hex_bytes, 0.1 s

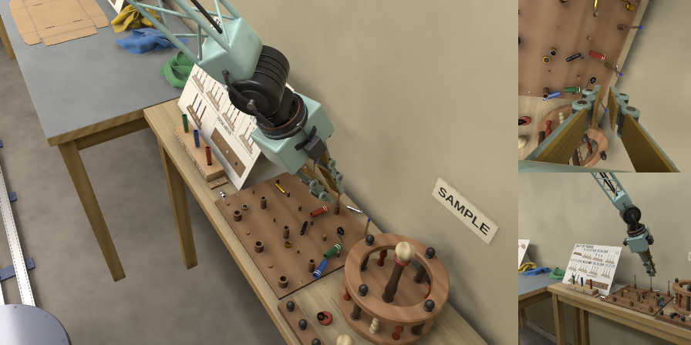R 148 724 669, 44 89 12, 67 -42 61, 15. Camera 869, 0 71 71, 100 0 0

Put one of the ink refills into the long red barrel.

7A582582F83C7D8791E9E
